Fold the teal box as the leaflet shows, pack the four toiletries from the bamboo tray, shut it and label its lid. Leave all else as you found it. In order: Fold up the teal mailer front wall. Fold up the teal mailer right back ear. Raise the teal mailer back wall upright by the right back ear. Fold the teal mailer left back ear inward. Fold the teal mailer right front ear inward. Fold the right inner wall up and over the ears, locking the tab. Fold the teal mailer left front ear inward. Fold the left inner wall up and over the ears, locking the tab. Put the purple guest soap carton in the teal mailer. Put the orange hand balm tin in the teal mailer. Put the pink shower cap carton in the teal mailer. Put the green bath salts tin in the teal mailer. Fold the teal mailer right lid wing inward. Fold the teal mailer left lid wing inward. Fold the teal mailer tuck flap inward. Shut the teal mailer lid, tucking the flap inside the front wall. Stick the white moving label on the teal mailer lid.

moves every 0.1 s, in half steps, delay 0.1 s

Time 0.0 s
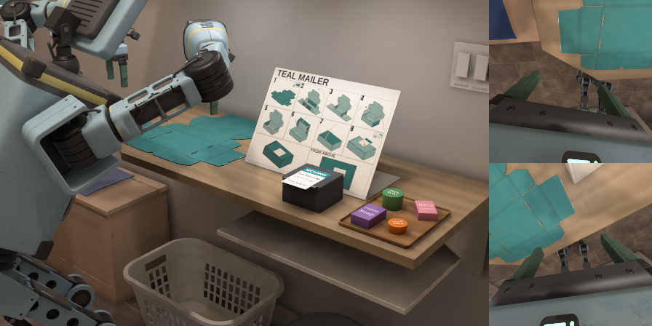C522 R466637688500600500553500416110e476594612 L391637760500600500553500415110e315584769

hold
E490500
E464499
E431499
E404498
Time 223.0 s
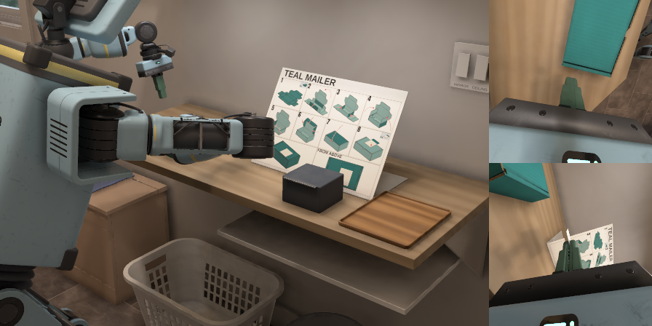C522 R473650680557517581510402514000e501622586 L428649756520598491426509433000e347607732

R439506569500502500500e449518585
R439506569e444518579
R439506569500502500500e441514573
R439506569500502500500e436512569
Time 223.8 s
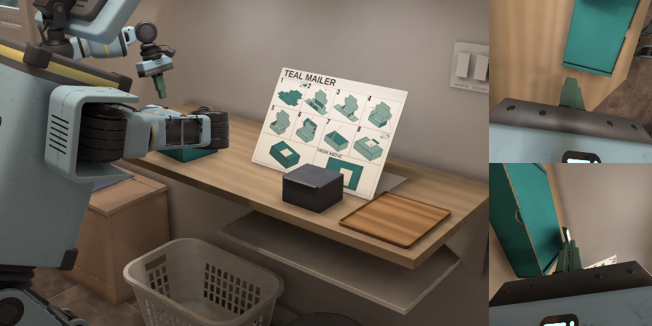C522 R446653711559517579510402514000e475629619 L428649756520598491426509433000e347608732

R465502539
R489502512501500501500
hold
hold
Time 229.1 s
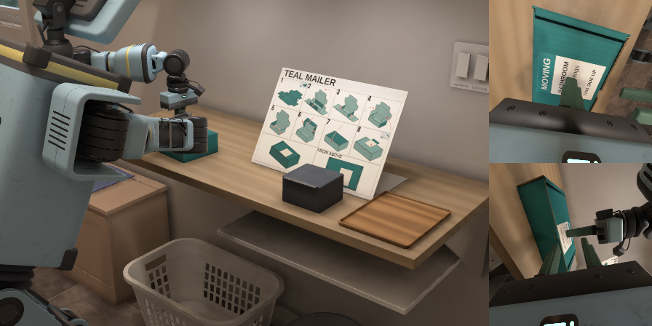C522 R428658706560517578511402514040e461635626 L445666723500600501426501433000e368613726

L499490499
L484484488
L468486472
L467500471e468496511
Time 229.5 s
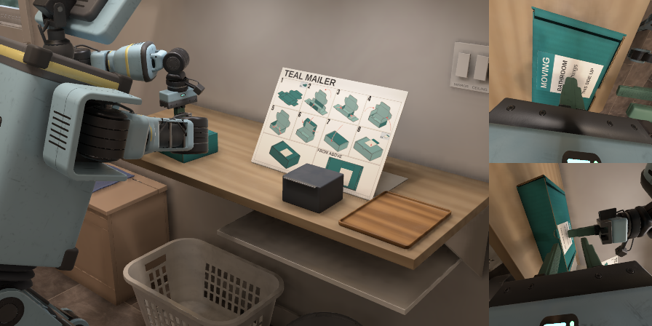C522 R428658706560518578511402514040e462635626 L444665722500600501426500433000e367613727

L473512477
L486518486
L496518496
L500512500
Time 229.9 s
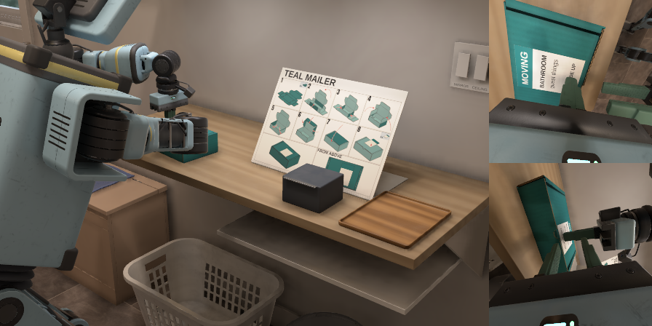C522 R428658706560518578511402514040e462635626 L438666717500600501426500433000e362613729

L500504500
L499484501
L499462504500500500510
L493460510500500497508
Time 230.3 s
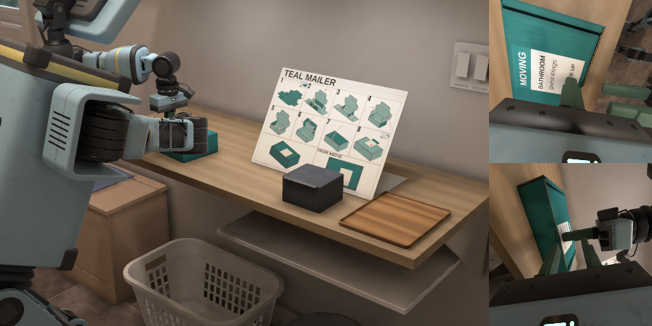C522 R428658706560518578511402514040e462635626 L438666717499600501426500433000e362613729

L483470517500500497521
R500500500 L468472533501500493500
L454470550500500489527
L446468559500500486500e420486512
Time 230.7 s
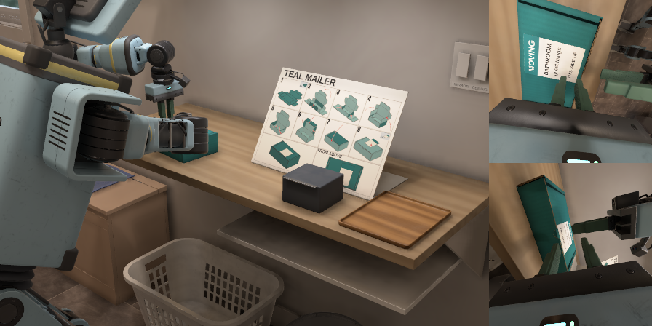C522 R428658706560518578511402514040e462635626 L434658721503600501426503433021e356610730

L443466562500502486518e418484507
L443464562501502487500
L443468562501500487519
L443466562501500487500
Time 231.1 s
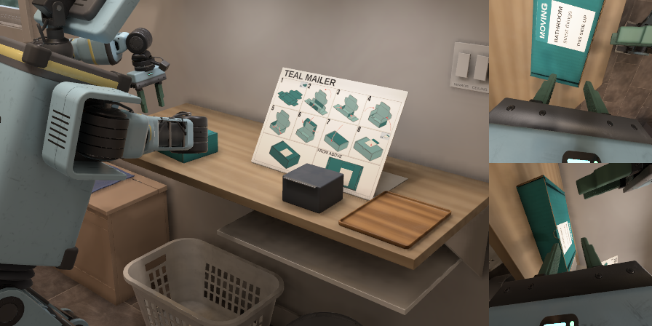C522 R428658706560518578511402514040e461635626 L422650735513599501426511434053e338607732

L447470558500500489500
L468480536500500492500
L490494510
hold
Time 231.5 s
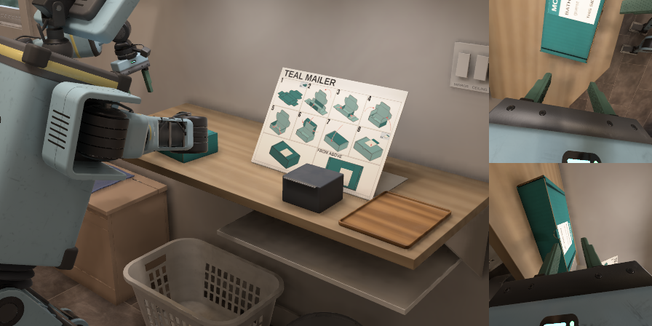C522 R428658706560518578511402514040e461635626 L411644746522598501427517434070e325607731

hold
hold
hold
B496500500
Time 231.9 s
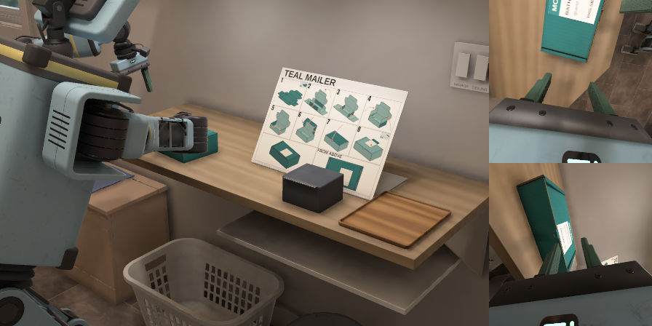C522 R428658706560518578511402514040e461635626 L411644746522598501427517434070e325607731

B484500500
B468500501
B456500501
B451500501
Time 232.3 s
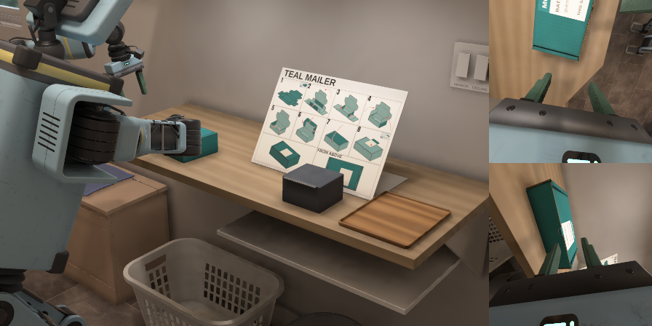C522 R422659701560518578511402514040e456635621 L405645740522598501427517433070e320607726

B455500500
B467500500
B484500500
hold
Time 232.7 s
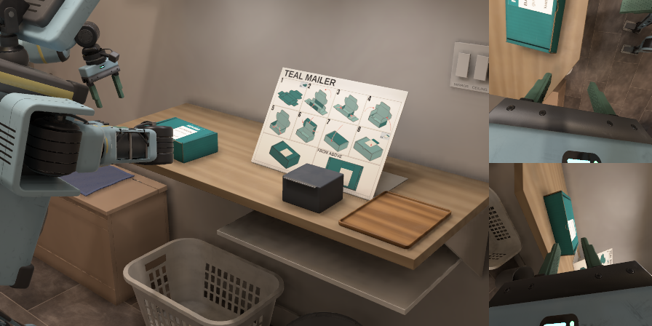C522 R408658687560517578510401514040e442635608 L390644727522597502427518433070e306607713

hold
hold
hold
hold
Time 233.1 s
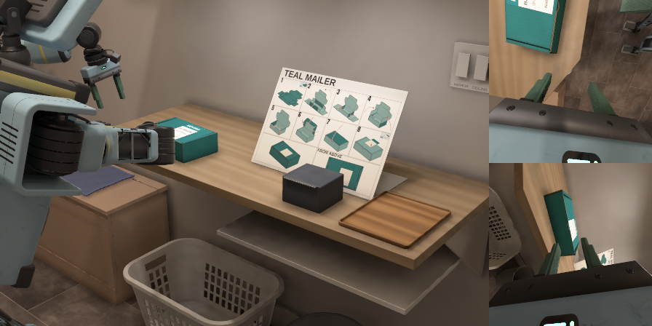C522 R409658689560518578511402514040e442635608 L392644728522598501427517433070e306607713

hold
hold
hold
hold
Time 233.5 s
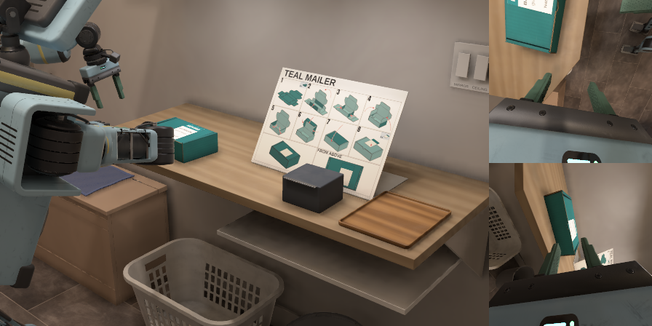C522 R409658688560518578511402514040e442635608 L392644728522598501427517433070e305607713

hold
hold
hold
hold
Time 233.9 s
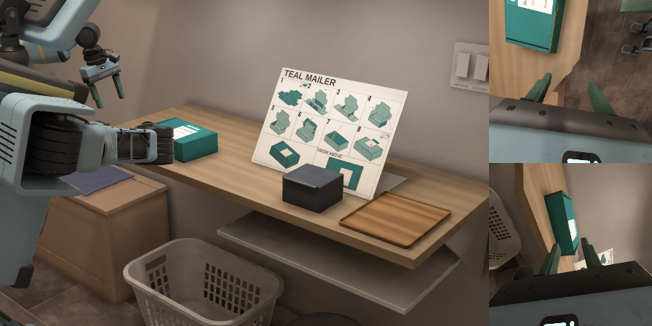C522 R409658688560518578511402514040e442635608 L391644728522598501427517433070e305607713

hold
hold
hold
hold
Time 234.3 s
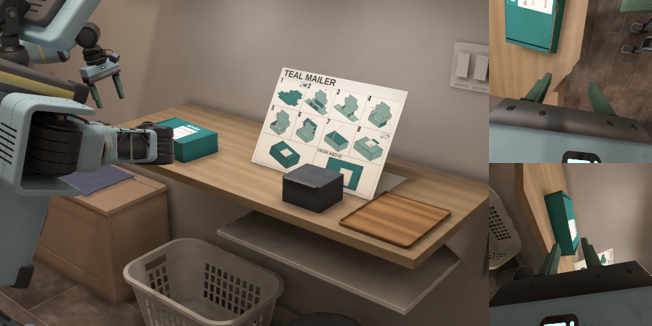C522 R409658688560518578511402514040e442635608 L391644728522598501427517433070e305607713

done
